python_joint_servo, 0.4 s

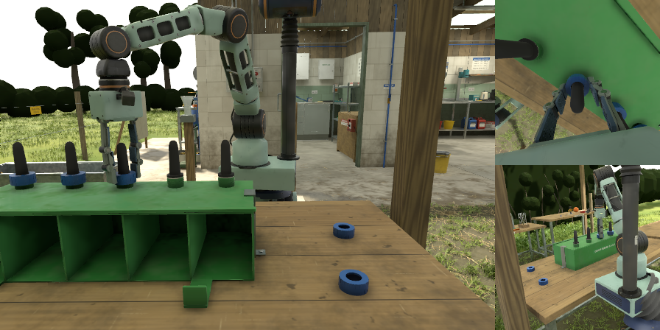R joints 3 30 -32 84 17 71 80, 512 -224 177, 0 1 -100, 89 -46 0, 49. Torso joints 248. Base. Camera 1193 180 350, -96 -16 -21, -16 99 -1
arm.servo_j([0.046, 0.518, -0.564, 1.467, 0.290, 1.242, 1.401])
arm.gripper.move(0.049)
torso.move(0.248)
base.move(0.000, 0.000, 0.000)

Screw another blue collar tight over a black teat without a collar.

arm.servo_j([-0.102, 0.574, -0.802, 1.463, 0.424, 1.283, 2.289])
arm.gripper.move(0.039)
torso.move(0.249)
